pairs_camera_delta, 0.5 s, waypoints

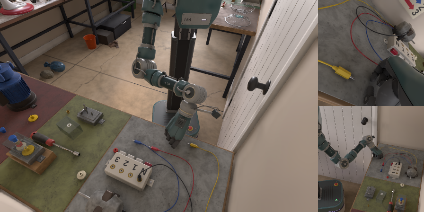R 73 151 752, -11 63 77, -50 63 -59, 2, tips 18 35 106, 19 59 108, 7 44 74, -10 40 66, -21 39 59. Base. Camera 655, 2 -67 -74

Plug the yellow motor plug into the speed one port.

position x=+53 y=+3 z=-19 rotation rx=-1.0 ry=-5.4 rz=-0.2 grip=+12 thumb thumb_x=+0 thumb_y=-8 thumb_z=+1 index index_x=-1 index_y=+8 index_z=+0 middle middle_x=+0 middle_y=+0 middle_z=+0 ring ring_x=+0 ring_y=+0 ring_z=+0 little little_x=+0 little_y=+0 little_z=+0
